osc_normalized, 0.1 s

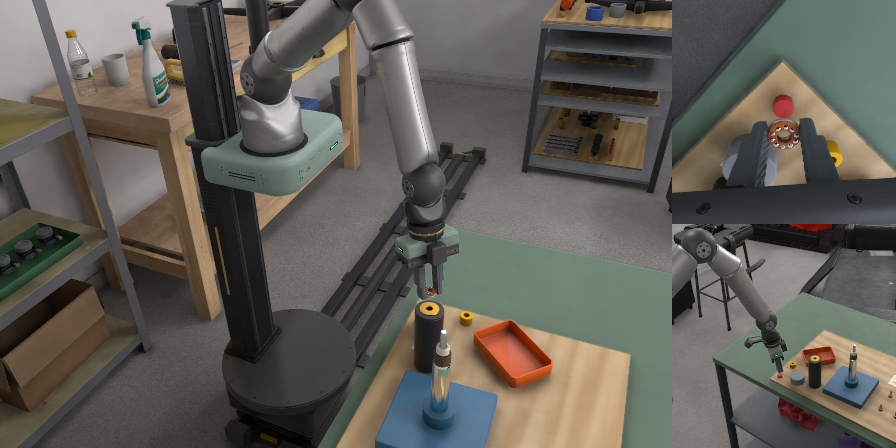R 513 -218 65, 12 -10 -99, 63 77 0, 24. Base. Camera 780 -1072 801, -40 74 -54, 89 45 -5

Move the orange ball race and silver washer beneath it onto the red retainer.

[-0.002, 0.006, -0.031, 0.000, 0.000, 0.000, 0.66, 0.000, 0.000, 0.000]
